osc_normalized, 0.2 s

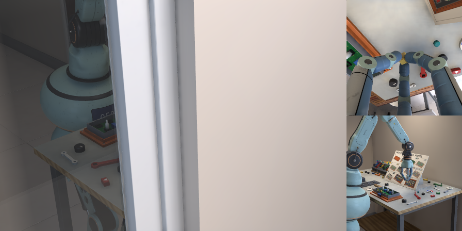R 352 -107 111, -2 1 -100, 47 -88 -2, 9, tips 0 -14 147, 9 5 146, -12 7 147. Base. Camera 1652 -1063 905, -68 58 -44, 66 75 -4

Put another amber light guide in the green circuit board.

[0.000, 0.000, 0.000, 0.000, 0.000, 0.000, 1.00, 0.000, 0.000, 0.000, 0.000, 0.000, 0.000, 0.000, 0.000, 0.000, -0.039, 0.000, 0.000]
